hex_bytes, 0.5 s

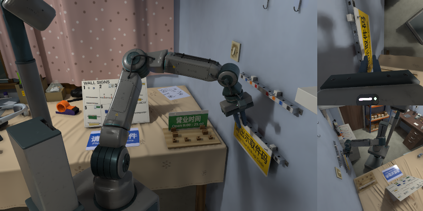R 319 473 796, 34 94 5, -93 35 -12, 13. Base. Camera 763, -1 43 90, 100 3 0

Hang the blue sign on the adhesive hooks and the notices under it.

7FC8077FB800800800E2B800800800
